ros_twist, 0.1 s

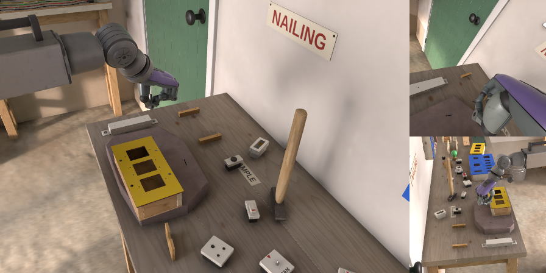R 767 126 140, 0 0 -100, 91 41 -1, 0, tips 16 43 103, 20 52 102, 7 34 81, -9 30 73, -18 31 65. Base. Camera 543 -547 601, 37 69 -62, 89 -45 3

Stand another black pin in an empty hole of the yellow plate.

twist: {linear: {x: -0.033, y: 0.052, z: -0.012}, angular: {x: -0.26, y: -0.11, z: -0.09}}
gripper: {position: 0.000}
thumb: {thumb_x: 0.000, thumb_y: 0.000, thumb_z: 0.000}
index: {index_x: 0.000, index_y: 0.000, index_z: 0.000}
middle: {middle_x: 0.000, middle_y: 0.000, middle_z: 0.000}
ring: {ring_x: 0.000, ring_y: 0.000, ring_z: 0.000}
little: {little_x: 0.000, little_y: 0.000, little_z: 0.000}
cmd_vel: {linear: {x: 0.000, y: 0.000}, angular: {z: 0.00}}
